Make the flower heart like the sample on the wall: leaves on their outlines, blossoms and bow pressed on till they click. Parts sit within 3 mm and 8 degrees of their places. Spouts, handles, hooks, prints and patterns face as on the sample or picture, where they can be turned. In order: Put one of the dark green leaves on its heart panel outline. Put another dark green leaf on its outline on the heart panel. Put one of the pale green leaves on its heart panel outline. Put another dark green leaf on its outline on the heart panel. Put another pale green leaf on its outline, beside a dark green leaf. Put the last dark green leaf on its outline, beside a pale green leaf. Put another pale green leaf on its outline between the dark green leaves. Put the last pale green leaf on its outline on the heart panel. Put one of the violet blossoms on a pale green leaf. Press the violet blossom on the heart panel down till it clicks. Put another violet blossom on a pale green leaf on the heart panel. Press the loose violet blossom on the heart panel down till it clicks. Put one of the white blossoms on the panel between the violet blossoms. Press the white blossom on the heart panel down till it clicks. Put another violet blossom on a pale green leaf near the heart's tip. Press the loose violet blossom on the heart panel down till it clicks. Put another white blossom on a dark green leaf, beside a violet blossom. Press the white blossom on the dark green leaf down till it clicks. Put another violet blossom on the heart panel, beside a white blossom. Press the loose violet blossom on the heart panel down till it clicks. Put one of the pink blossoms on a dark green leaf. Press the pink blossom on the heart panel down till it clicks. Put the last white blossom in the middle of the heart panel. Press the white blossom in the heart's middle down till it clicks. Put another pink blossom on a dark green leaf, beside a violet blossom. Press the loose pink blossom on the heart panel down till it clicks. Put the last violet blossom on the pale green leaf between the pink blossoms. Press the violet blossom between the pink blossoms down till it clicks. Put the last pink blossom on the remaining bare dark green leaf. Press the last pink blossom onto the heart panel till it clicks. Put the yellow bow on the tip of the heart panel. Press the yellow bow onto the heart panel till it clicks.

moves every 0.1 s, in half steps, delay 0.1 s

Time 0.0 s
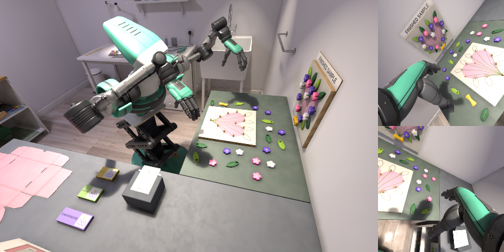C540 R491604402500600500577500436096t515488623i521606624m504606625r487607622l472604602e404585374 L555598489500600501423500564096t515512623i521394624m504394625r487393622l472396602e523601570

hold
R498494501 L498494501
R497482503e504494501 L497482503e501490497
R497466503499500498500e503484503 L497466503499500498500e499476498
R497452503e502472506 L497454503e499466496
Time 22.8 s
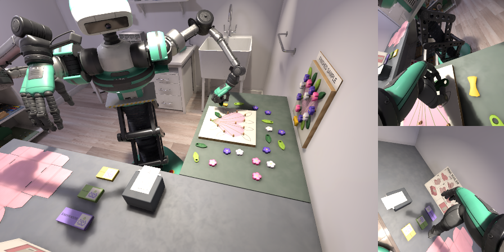C540 R406566355501600500519500402096t515488623i521606624m504606625r487607622l472604602e324552396 L540648476509600501599491505011t517472607i518436608m506456563r490459557l479459552e518548523

L531498408498482501500m500499500r499499499l500499499
L530500409497482499500
L530500411497482499500
L530498411499484498500r500498499
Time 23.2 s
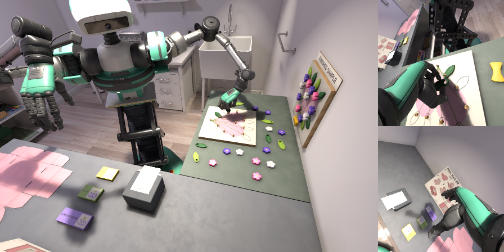C540 R406566355500600500519500402096t515488623i521606624m504606625r487607622l472604602e324552396 L547647457508600502598492518011t517472607i518436608m506455563r490458556l478458551e526554515

L530498411500484500500
L530500409500482500500
L530500411498482501500
L530498411497482499500
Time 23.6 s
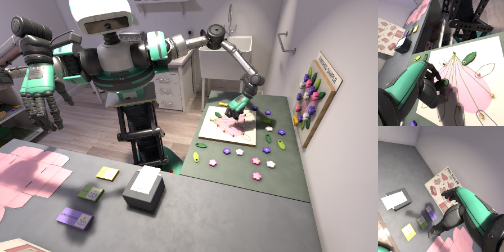C540 R406566355501600500519500402096t515488623i521606624m504606625r487607622l472604602e324552396 L553647441508600503595492529011t517472607i518436608m506455563r490457556l478458551e532562503

L529500413499482498500
L528504417499484498500
L522514432499486498500
L517522448499490498500
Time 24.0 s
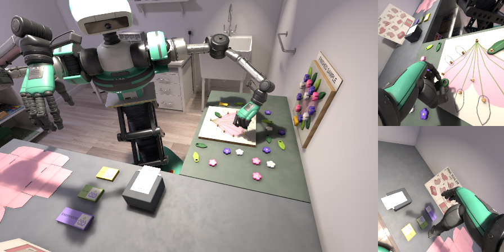C540 R406566355501600500519500402096t515488623i521606624m504606625r487607622l472604602e324552396 L560648421507600504591492542011t517472607i518436608m506455563r490457556l478458551e536570490

L512526471499494498500
L505524488
L502520499
L501514502
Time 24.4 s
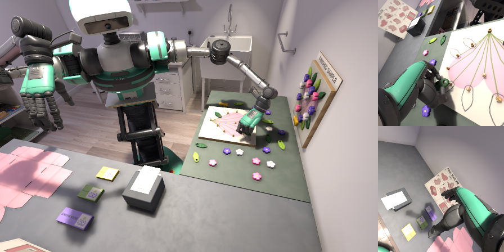C540 R406566355500600500519500402096t515488623i521606624m504606625r487607622l472604602e324552396 L562653415507600504589491545011t517472607i518436608m506455563r490457556l478458551e536575482

hold
L500502500
hold
hold
L501504502500494500500
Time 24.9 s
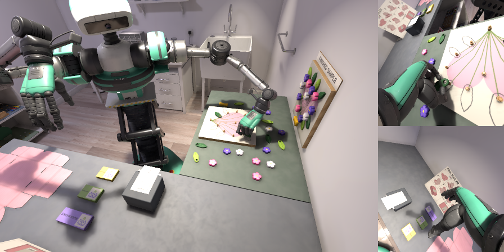C540 R406566355501600500519500402096t515488623i521606624m504606625r487607622l472604602e324552396 L563655415508600504589491545011t517472607i518436608m506455563r490457556l478458551e536575482

L503510503500490500500
L503516503500492500500
L503518501
L500514500
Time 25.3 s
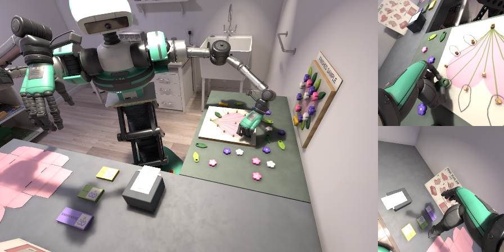C540 R406566355501600500519500402096t515488623i521606624m504606625r487607622l472604602e324552396 L563657416508600505587491549011t517472607i518436608m506455563r490457556l478458551e536576482

L499508498
L500502500
L501502502
hold
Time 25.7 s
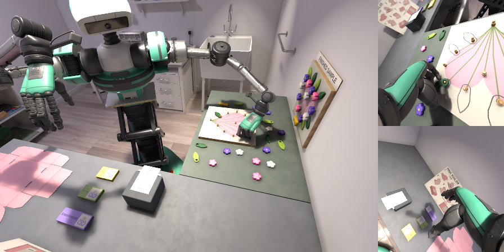C540 R406566355501600500519500402096t515488623i521606624m504606625r487607622l472604602e324552396 L563659416508600505586491549011t517472607i518436608m506455563r490457556l478458551e536576482

L498502501
L498502501
L500504500
L502506499
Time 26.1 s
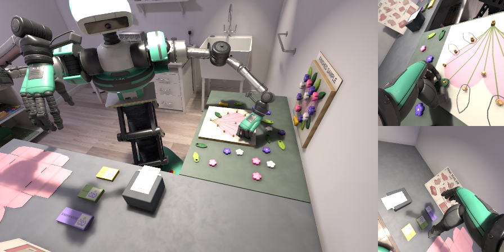C540 R406566355501600500519500402096t515488623i521606624m504606625r487607622l472604602e324552396 L563659416508600504586491549011t517472607i518436608m506455563r490457556l478458551e536576482

L500506500
hold
L500500500
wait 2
L500500500t499496498i501506498
L500502500t500499499i501502499
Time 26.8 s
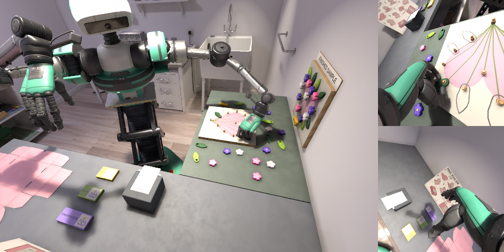C540 R406566355501600500519500402096t515488623i521606624m504606625r487607622l472604602e324552396 L563661416508600505586491549011t517472607i518436608m506455563r490457556l478458551e536577481

Lt500501500i500499500
Lt500502500
Lt500503500i499498500
L500498500t500503500i500497500
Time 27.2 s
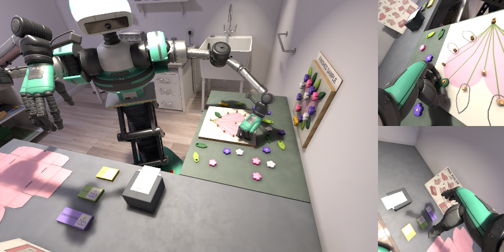C540 R406566355501600500519500402096t515488623i521606624m504606625r487607622l472604602e324552396 L563661416508600504586491549013t517473607i518436608m506455563r490457556l478458551e536577481

L500490500t500501500i500496500m500501505r500502504l500502504
L498480501t500501500m500500506r500501503l500501503
L488468495500502500500t499502499i499496499m500500506r500502507l501502506
L471460488500504500500m500500506r500501504
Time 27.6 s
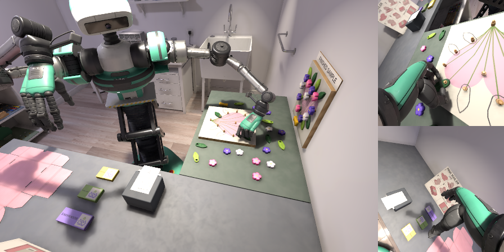C540 R406566355500600500519500402096t515488623i521606624m504606625r487607622l472604602e324552396 L563658416508600505586491549017t517475607i517432608m506456568r490458559l478459554e536576482

L445454478500510500500t500501500m500501505r500500504l500500503
L419454469500514500500m500501504r500500502l500500502
L404466462500518500500r500500502l500500502
L399480461500518500500m500500501
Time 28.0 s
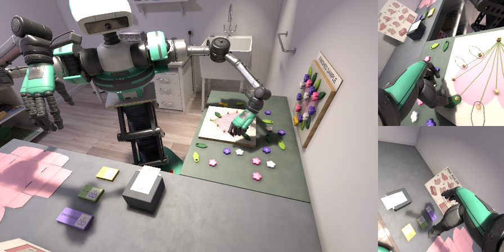C540 R406566355500600500519500402096t515488623i521606624m504606625r487607622l472604602e324552396 L550649410508600504590491543019t517477607i517429608m506456573r490459563l478460558e536573485

L397492460501518502500r500500502
L397498460501518502500r500501501
L399500459501518502500r500501501l501501501
L399502459500518500500r500501501
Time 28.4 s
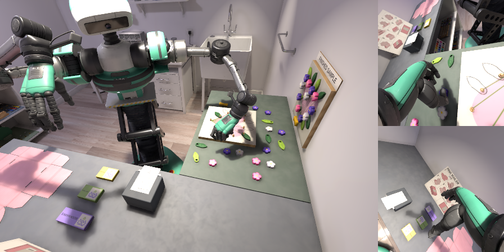C540 R406566355500600500519500402096t515488623i521606624m504606625r487607622l472604602e324552396 L529648401509600503595491530019t517476607i517429608m506456574r490459565l478460559e536574482

L397516460500520500500
L399530461498518501500e492522444
L407540465498516501500e489526447
L420540467498514501500e487526445
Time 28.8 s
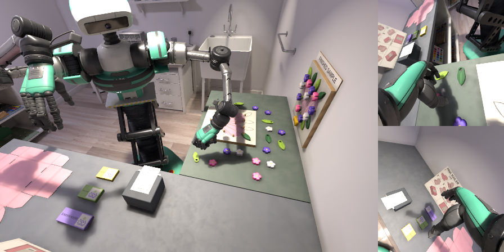C540 R406566355500600500519500402096t515488623i521606624m504606625r487607622l472604602e324552396 L508652393509600502598491517019t517476607i517429608m506456574r490460566l479461560e535579473

L441538479501510502500e487526460
L469528487500506500500
L486518496
L496512499
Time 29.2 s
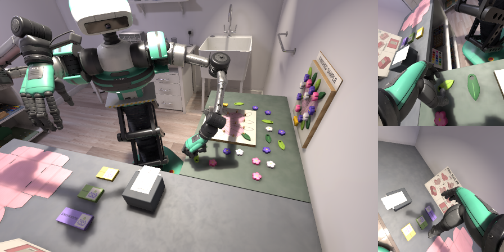C540 R406566355501600500519500402096t515488623i521606624m504606625r487607622l472604602e324552396 L498659388509600502599491511019t517476607i517429608m506456574r490460566l479461560e533584464

L500506500
hold
L500500500
hold
hold
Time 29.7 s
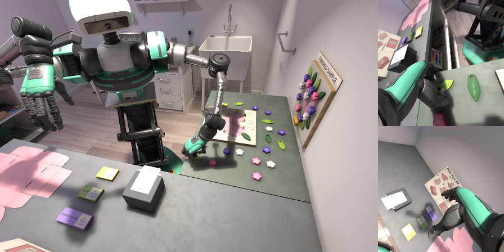C540 R406566355501600500519500402096t515488623i521606624m504606625r487607622l472604602e324552396 L497661388509600501599491511019t517476607i517429608m506456574r490460566l479461560e533585463

hold
Le497518505
Le495532510
L499502503e492540515
L501500502e491538511
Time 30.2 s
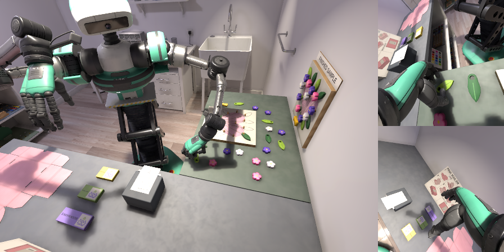C540 R406566355501600500519500402096t515488623i521606624m504606625r487607622l472604602e324552396 L497661388509600501599491511019t517476607i517429608m506456574r490460566l479461560e532588464

Le489538512
Le487540511
Le484542509
L501502502501500502500e482546508
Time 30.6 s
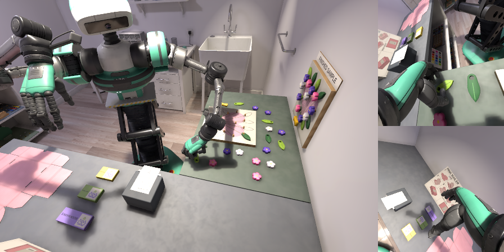C540 R406566355501600500519500402096t515488623i521606624m504606625r487607622l472604602e324552396 L498661388509600501599491510019t517476607i517429608m506456574r490460566l479461560e530596467

Le477550507
Le473554507
Le466556505
L499500503e461556502
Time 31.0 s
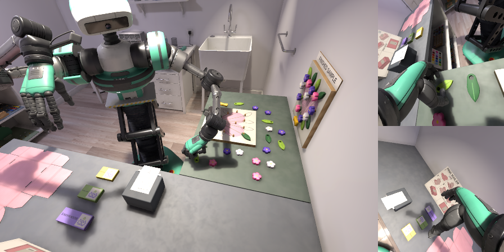C540 R406566355501600500519500402096t515488623i521606624m504606625r487607622l472604602e324552396 L498661388508600501599492510019t517476607i517429608m506456574r490460566l479461560e525606468

Le456556499
Le457550497
hold
L500500500
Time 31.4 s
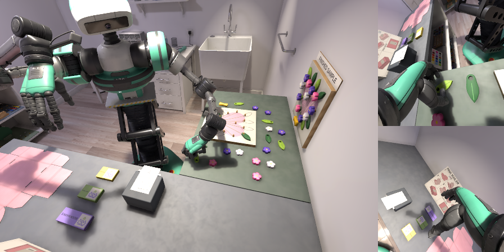C540 R406566355501600500519500402096t515488623i521606624m504606625r487607622l472604602e324552396 L498661388508600501599492511019t517476607i517429608m506456574r490460566l479461560e517618469

hold
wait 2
L504502499500502500500
L508506498500504500500
L506512498
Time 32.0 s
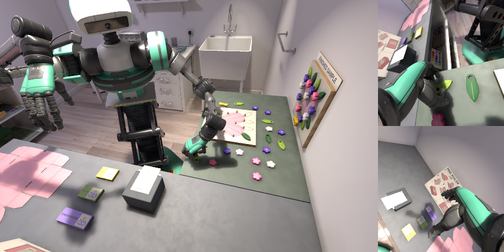C540 R406566355501600500519500402096t515488623i521606624m504606625r487607622l472604602e324552396 L498661388509600501599491510019t517476607i517429608m506456574r490460566l479461560e516618468

L502514499t500497500i500503500
L500516500t500495500i500505500
L498514501
Li500505500
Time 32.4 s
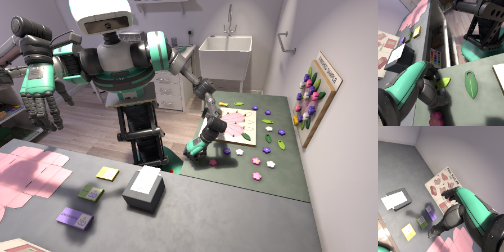C540 R406566355501600500519500402096t515488623i521606624m504606625r487607622l472604602e324552396 L499664388508600501599491509016t517474607i517431608m506456574r490460566l479461560e515619468

Li500505500
Lt500503500i500501500
Lt500500499i500502499r500500499l500500499
Lt501497498i501503498m500500497r500500497l500500498
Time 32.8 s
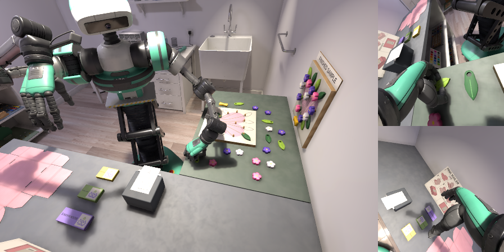C540 R406566355501600500519500402096t515488623i521606624m504606625r487607622l472604602e324552396 L498665388508600501599491509012t517473607i517435608m506456574r490460566l479461560e515619468

Lt501493497i501507497l501500497
Lm500500497r500500497
Lt500494498m500500497r500500497l501499497
L500498500t500496498i501505498m500500497r500500497
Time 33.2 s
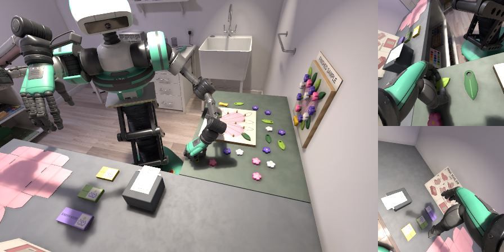C540 R406566355501600500519500402096t515488623i521606624m504606625r487607622l472604602e324552396 L499665388508600501599491509012t518473606i518435608m506456571r490460563l479461557e515619468

L503490501500498500500t500498499i501504499m500500497r500500497l500500498
L504482505500492500500m500500497r500499498l500499498
L509470516500482500500t499498499
L515460527500472500500l500499499
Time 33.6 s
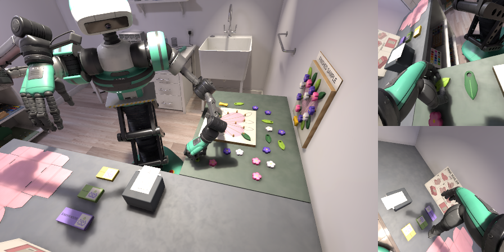C540 R406566355501600500519500402096t515488623i521606624m504606625r487607622l472604602e324552396 L499663388508600501599492511012t518472607i518435608m506456567r490460560l479461554e516619469

L520452531500464500500e515492554
L521450533500460500500t500497498r499499499e514492556
L522454535502460499500i500505498e510492558
L522464535502460499500t500496498i500506498m500499498r499499498l500499499
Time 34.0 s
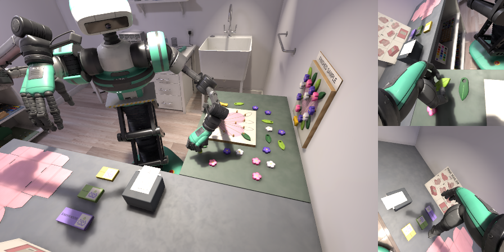C540 R406566355501600500519500402096t515488623i521606624m504606625r487607622l472604602e324552396 L502654394508600502594492534012t517472607i518435608m506456566r490459559l479460553e519617479

L522480535503460501500t500495498i501507497r500499498l500499498
L522494535501460502500m500499498r500499498
L522500535500460500500t500494497m500500498r500499498
L520500536502460499500
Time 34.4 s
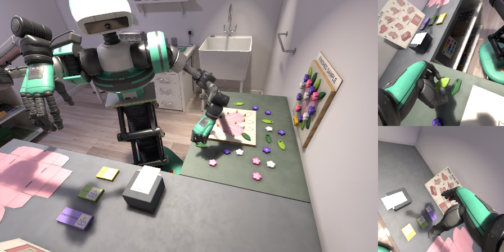C540 R406566355501600500519500402096t515488623i521606624m504606625r487607622l472604602e324552396 L506649402506600505580492559012t517472607i517435608m506455564r490458557l478459552e518616491

L520500536502460499500m500500499r500499499
L522502535502460499500
L522502535502460499500
L522500535500460500500
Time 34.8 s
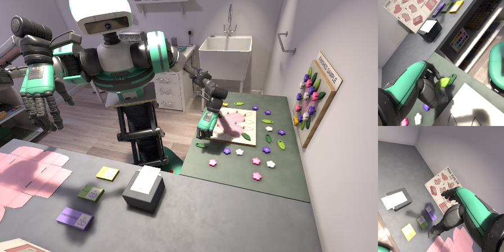C540 R406566355501600500519500402096t515488623i521606624m504606625r487607622l472604602e324552396 L510649409505600507559492580012t517472607i518435608m506455563r490457556l478459551e513618503

L520500536500460500500
L520500536502460499500
L519500534502460499500
L519500534501460497500
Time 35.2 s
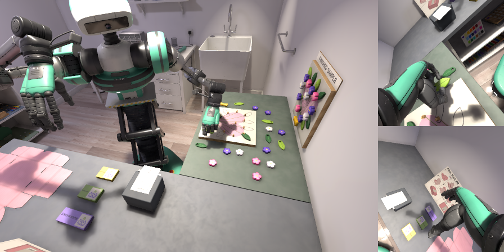C540 R406566355501600500519500402096t515488623i521606624m504606625r487607622l472604602e324552396 L515649416502600508534492594012t517472607i518435608m506455563r490457556l478459551e505621512

L520502536501460497500t500495498l500500499
L520500536502460499500t500496498i501506497
L522500535500460500500t500498498i501504498m500500501r500500501l500500501
L520500536500460500500m500500502r500501502
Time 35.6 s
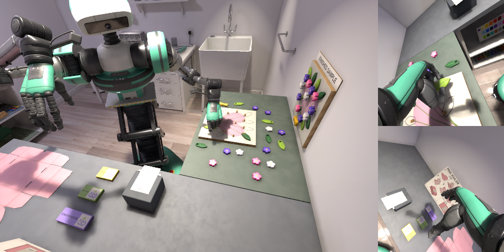C540 R406566355501600500519500402096t515488623i521606624m504606625r487607622l472604602e324552396 L519649423500600509505491599012t517472607i518435608m506455563r490457556l478459551e496622519

L520500536502460499500m500501503l501501502
L519500534502460499500r500501502l501501502
L519500534500462500500
L519502534500464500500
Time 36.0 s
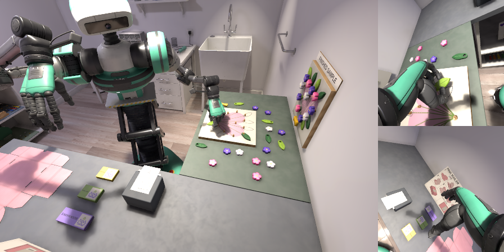C540 R406566355501600500519500402096t515488623i521606624m504606625r487607622l472604602e324552396 L523649431498600508476491597012t518472607i518435608m506456566r490458558l478459553e487624524

L515508527502470499500
L511516520502476499500
L506520511500486500500
L504522505
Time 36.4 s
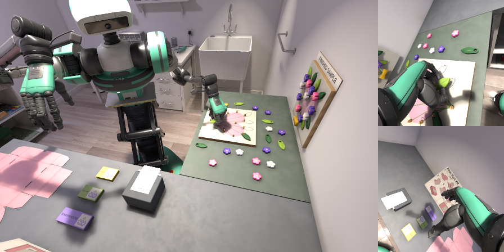C540 R406566355501600500519500402096t515488623i521606624m504606625r487607622l472604602e324552396 L526651436496600508455491589012t518472607i518435608m506456566r490458559l479460554e480625526

L501518502
L500512500
L500506500
hold
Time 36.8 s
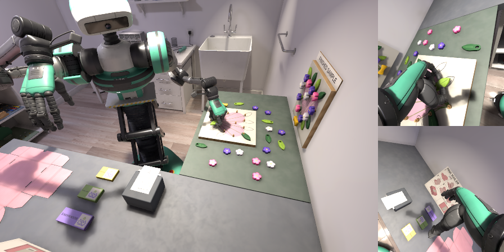C540 R406566355501600500519500402096t515488623i521606624m504606625r487607622l472604602e324552396 L526654437496600507453492588012t518472607i518435608m506456566r490458559l479460554e478625526

hold
L500500500
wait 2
L498494492
L496488489500502500500
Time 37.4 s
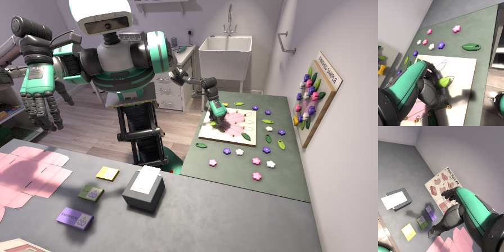C540 R406566355501600500519500402096t515488623i521606624m504606625r487607622l472604602e324552396 L526655437496600507453492588012t518472607i518435608m506456566r490458559l479460554e478625526

L496486489500504500500
L498490492
L498498494
L499504498
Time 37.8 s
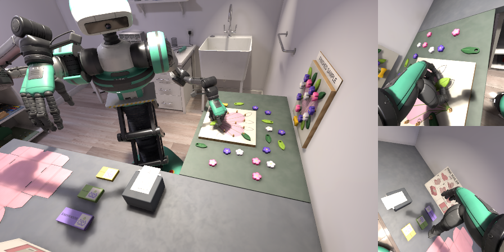C540 R406566355501600500519500402096t515488623i521606624m504606625r487607622l472604602e324552396 L526652435496600507455492589012t518472607i518435608m506456566r490458559l479460554e480625525

L500506500
hold
hold
hold
L500506500500502500500
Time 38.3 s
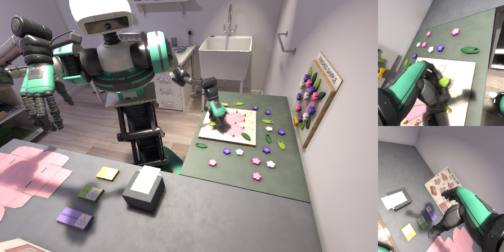C540 R406566355501600500519500402096t515488623i521606624m504606625r487607622l472604602e324552396 L526653435496600507455491589012t518472607i518435608m506456566r490458559l479460554e480625525

L499514503
L499518503
L500518500
L502514499
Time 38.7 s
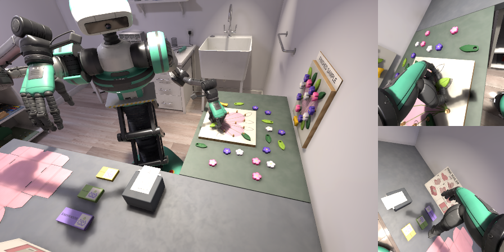C540 R406566355501600500519500402096t515488623i521606624m504606625r487607622l472604602e324552396 L525656435496600508456491589012t518472607i518435608m506456566r490458559l479460554e479625525

hold
L501502502
L499502503
L498502501
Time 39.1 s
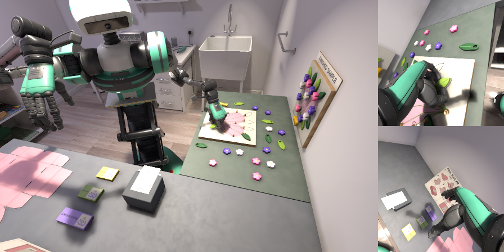C540 R406566355501600500519500402096t515488623i521606624m504606625r487607622l472604602e324552396 L526658435496600508456491589012t518472607i518435608m506456566r490458559l479460554e478625525

L497502499
L499504498
L500504500
L500506500
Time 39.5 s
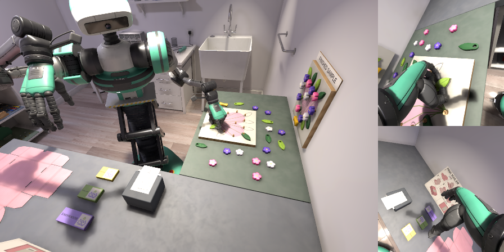C540 R406566355501600500519500402096t515488623i521606624m504606625r487607622l472604602e324552396 L526659435496600508456491589012t518472607i518435608m506456566r490458559l479460554e478625525

L500506500
hold
hold
Lt499499499i500503498m500500501
Lt500499500i500501500
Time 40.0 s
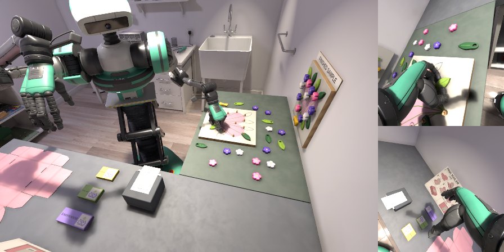C540 R406566355501600500519500402096t515488623i521606624m504606625r487607622l472604602e324552396 L526659435496600507456492589012t518472607i518435608m506456566r490458559l479460554e478625525

Lt500501500i500499500m500500499
Lt500502500m500500499
Lt500503500i500497500
Lt500503500i500496500m500500501
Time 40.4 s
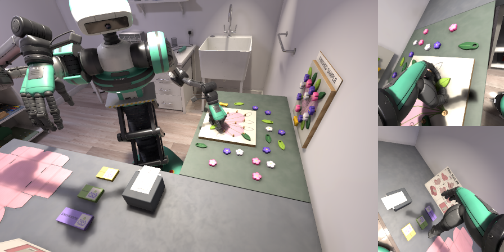C540 R406566355501600500519500402096t515488623i521606624m504606625r487607622l472604602e324552396 L526660435496600507456491589013t517473607i518434608m506456566r490458559l479460554e478625525

Lm500500504r500500502l500501502
Li499498500m500500506r500499503l501502503
Lm500500506r500499504
Lm500500505r500500502l501501503
